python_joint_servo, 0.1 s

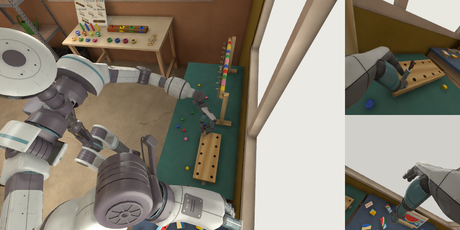R joints 112 49 -66 95 -105 96 -138, 710 -264 745, 0 0 -100, 100 0 0, 119, tips 21 -14 152, 30 130 154, 6 130 155. L joints 24 46 -25 81 105 -47 -10, 643 291 84, -13 -75 -64, -99 17 0, 6, tips 21 -39 153, 24 -76 155, 9 -54 93. Torso joints 561. Base. Camera 717 -313 1253, -24 50 -83, 96 26 -13
right.servo_j([1.951, 0.858, -1.158, 1.656, -1.833, 1.677, -2.415])
right.gripper.move(0.119)
right.move_thumb(0.021, -0.014, 0.152)
right.move_index(0.030, 0.130, 0.154)
right.move_middle(0.006, 0.130, 0.155)
left.servo_j([0.413, 0.797, -0.439, 1.408, 1.826, -0.817, -0.171])
left.gripper.move(0.006)
left.move_thumb(0.021, -0.039, 0.153)
left.move_index(0.024, -0.076, 0.155)
left.move_middle(0.009, -0.054, 0.093)
torso.move(0.561)
base.move(0.000, 0.000, 0.000)

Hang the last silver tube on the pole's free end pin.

left.servo_j([0.409, 0.793, -0.443, 1.411, 1.818, -0.803, -0.164])
left.gripper.move(0.000)
left.move_thumb(0.021, -0.044, 0.153)
left.move_index(0.025, -0.070, 0.155)
